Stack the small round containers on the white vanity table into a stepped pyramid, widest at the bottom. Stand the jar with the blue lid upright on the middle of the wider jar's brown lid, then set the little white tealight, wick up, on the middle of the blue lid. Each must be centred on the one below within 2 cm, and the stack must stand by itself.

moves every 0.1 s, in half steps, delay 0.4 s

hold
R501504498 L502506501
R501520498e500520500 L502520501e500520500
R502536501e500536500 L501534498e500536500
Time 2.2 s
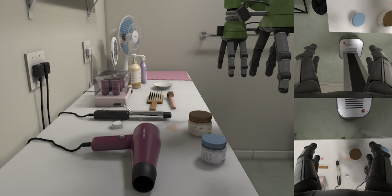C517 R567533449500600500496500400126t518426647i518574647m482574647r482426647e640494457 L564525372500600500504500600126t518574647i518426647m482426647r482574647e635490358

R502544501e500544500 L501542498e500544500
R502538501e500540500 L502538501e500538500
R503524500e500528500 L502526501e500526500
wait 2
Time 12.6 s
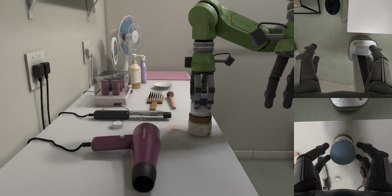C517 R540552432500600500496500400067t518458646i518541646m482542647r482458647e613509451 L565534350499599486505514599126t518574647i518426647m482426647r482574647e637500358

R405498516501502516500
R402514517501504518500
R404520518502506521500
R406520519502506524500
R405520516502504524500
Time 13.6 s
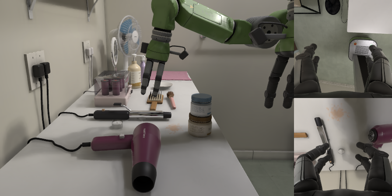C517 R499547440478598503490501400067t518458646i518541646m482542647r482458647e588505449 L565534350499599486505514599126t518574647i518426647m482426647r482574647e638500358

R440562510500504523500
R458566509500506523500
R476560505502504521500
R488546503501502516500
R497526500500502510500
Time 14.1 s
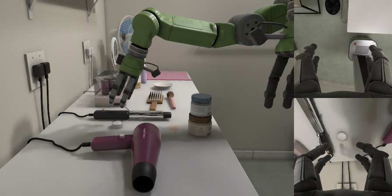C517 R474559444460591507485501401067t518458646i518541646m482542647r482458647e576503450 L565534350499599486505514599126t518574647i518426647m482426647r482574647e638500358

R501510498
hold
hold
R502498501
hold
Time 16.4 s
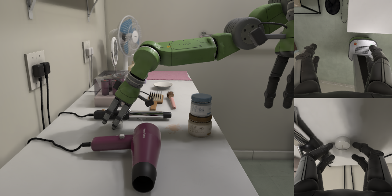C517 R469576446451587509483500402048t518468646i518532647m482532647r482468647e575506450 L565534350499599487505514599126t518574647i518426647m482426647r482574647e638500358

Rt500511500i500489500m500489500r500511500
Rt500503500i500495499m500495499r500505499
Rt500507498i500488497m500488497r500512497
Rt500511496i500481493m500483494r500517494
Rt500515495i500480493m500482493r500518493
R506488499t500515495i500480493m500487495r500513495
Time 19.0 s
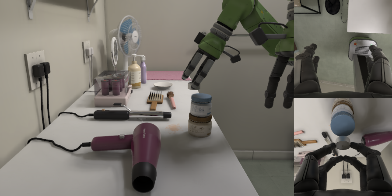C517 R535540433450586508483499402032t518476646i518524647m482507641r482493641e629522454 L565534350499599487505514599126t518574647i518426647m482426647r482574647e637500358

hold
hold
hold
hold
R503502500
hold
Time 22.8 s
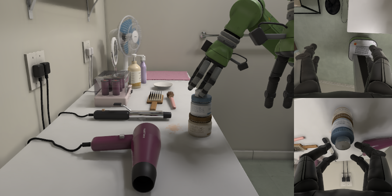C517 R537545433451587508483500402060t518462647i518538647m482533647r482467647e632523455 L565534350499599487505514599126t518574647i518426647m482426647r482574647e637500358

R504450501
R509436502
R524432505
R542438511
R556452515
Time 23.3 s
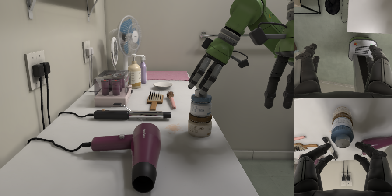C517 R537542433451587508483499402061t518462647i518539647m482538646r482463646e631522455 L565534350499599486505514599126t518574647i518426647m482426647r482574647e637500358

R562468517
R556482515501500498500
R544488511
R525494506
hold
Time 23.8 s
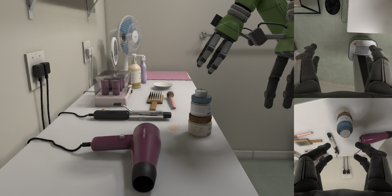C517 R547526435450586508483499402061t518462647i518539647m482538646r482462646e635517456 L565534350499599487505513599126t518574647i518426647m482426647r482574647e637500358

hold
hold
R503500500
hold
hold
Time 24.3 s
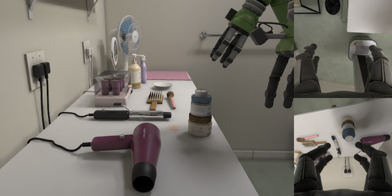C517 R554523437451587508483500401061t518462647i518539647m482538646r482462646e640516458 L565534350499599486505514599126t518574647i518426647m482426647r482574647e637500358

hold
hold
hold
hold
hold
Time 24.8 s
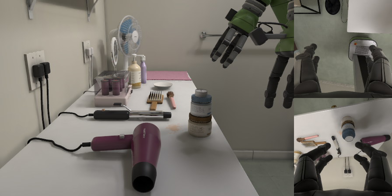C517 R554523437451587509483500402061t518462647i518539647m482538646r482462646e640516458 L565534350499599486505514599126t518574647i518426647m482426647r482574647e637500358

hold
hold
hold
hold
hold
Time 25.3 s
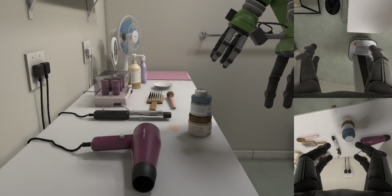C517 R554523437451587509483500402061t518462647i518539647m482538646r482462646e640516458 L565534350499599486505514599126t518574647i518426647m482426647r482574647e637500358

hold
hold
hold
hold
hold
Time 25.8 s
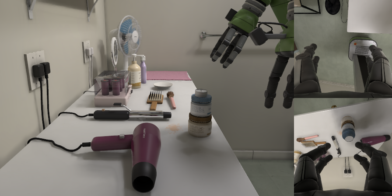C517 R554523437451587509483500402061t518462647i518539647m482538646r482462646e640516458 L565534350499599486505514599126t518574647i518426647m482426647r482574647e637500358

done
